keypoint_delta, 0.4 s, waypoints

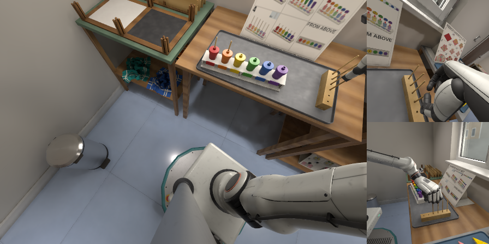R 660 423 355, 10 99 3, 95 -10 31, 0, tips 25 51 153, 26 82 155, 9 62 103, -14 57 92, -30 56 83. Base. Camera 550, 0 93 37, 100 0 0

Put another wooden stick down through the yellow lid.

R500510500495500498503499501t500498502i500502502m500500503r500500501l500499502 B499501500
